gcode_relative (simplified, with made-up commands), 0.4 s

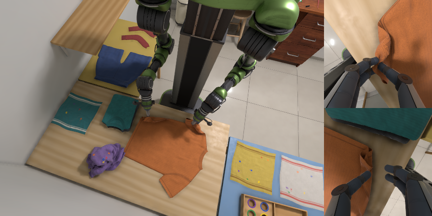R 306 -200 78, 0 0 -100, -92 -40 0, 30, tips 0 -24 145, 12 23 146, -12 23 146. L 279 121 67, 0 0 -100, 84 -54 0, 0, tips 0 6 146, 12 -6 148, -12 -5 147. Base. Camera 685 5 1081, -39 -11 -91, -31 95 1

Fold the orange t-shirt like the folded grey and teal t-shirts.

T1 G91 G1 X26.0 Y12.5 Z-7.3 A-0.1 B0.0 C0.8 S29.7
T2 G91 G1 X0.0 Y0.0 Z0.0 A0.0 B0.0 C0.0 S0.3
